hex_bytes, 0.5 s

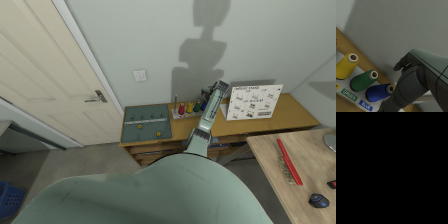R 310 686 637, 16 99 2, -20 1 98, 79, tips 19 -12 148, 19 120 150, 8 52 89, -13 49 80. Base. Head 24 54. Camera 865, 0 81 59, 100 0 0

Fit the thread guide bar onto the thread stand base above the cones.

CE55B06F080086783983680088780480272A7CD800800800800800800800800800800800
